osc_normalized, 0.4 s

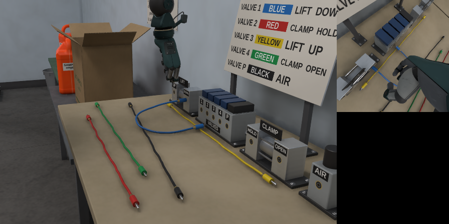R 580 160 148, 6 62 -78, 7 -78 -62, 13, tips 17 27 107, 17 67 108, 6 43 74. Base. Camera 187 -928 406, 32 89 -32, 94 -34 1

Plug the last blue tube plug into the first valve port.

[0.123, 0.095, -0.407, 0.005, 0.003, -0.063, 0.73, 0.000, 0.000, 0.000, 0.000, 0.000, 0.000, 0.000, 0.000, 0.000, 0.000, 0.000, 0.000]
